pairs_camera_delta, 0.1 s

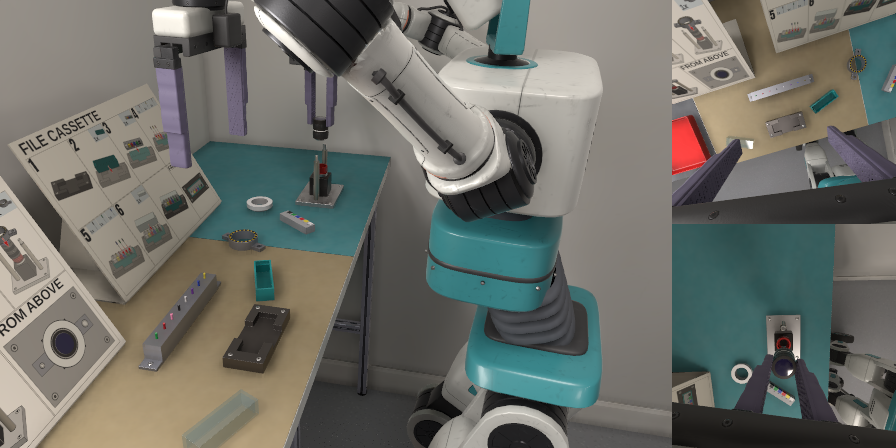R -34 -234 1267, -2 90 44, 93 17 -32, 34. L -162 -109 742, -2 90 44, 35 -41 84, 128. Base. Camera 1404, 2 -90 -44

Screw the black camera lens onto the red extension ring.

R: position x=+0 y=+6 z=+9 rotation rx=+0.4 ry=-2.3 rz=-0.9 grip=-33 | L: position x=+0 y=+0 z=+0 | base forward=+0 left=+0 turn_left=+0.0
